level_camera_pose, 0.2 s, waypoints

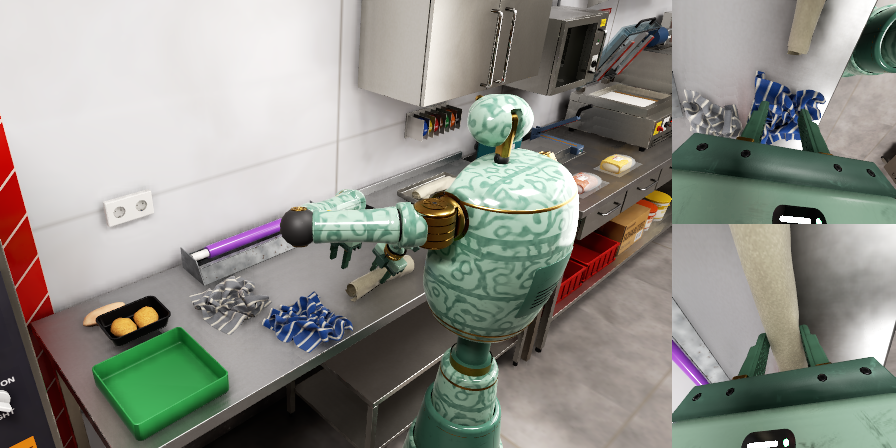R 171 1046 1563, -30 90 33, 60 45 -66, 43. L 34 907 1427, -11 99 13, 66 17 -73, 41. Base. Camera 1105, 1 48 88, 100 -3 0
R543761641470590533560545434043 L508727607489599513566517427041 B500500500

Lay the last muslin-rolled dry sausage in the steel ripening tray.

R543757641470589533560545434040
